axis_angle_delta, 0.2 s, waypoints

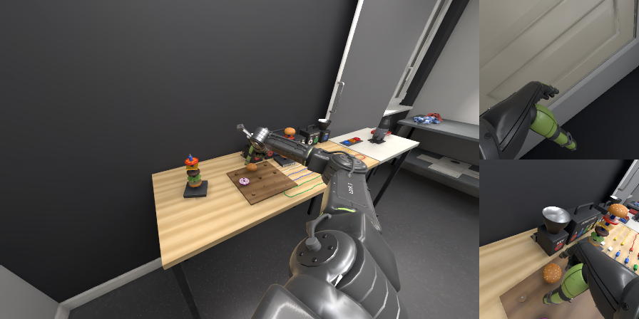R 482 -653 100, 38 4 -92, 13 -99 1, 59, tips 15 -5 124, 15 95 127, 7 43 75, -10 40 66, -21 39 60. L 454 288 475, 96 -25 12, -23 -96 -16, 96, tips 15 12 123, 21 -106 124, 4 -106 125, -13 -107 122, -28 -104 102. Base. Head -50 31. Camera 79 -71 519, 55 -66 -52, -77 -64 0

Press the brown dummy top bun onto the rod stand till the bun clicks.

right position: -0.8 -2.3 -1.2; rotation: -0.16 -0.13 -0.98 2.0; gripper: 5.9; thumb: 0.0 0.0 0.0; index: 0.0 0.4 -0.2; middle: 0.0 0.0 0.0; ring: 0.0 0.0 0.0; little: 0.1 0.0 0.0
left position: 0.0 0.0 0.0; rotation: -0.78 -0.52 0.35 0.1
base: 0.0 0.0 0.0
head: 0.1 0.0
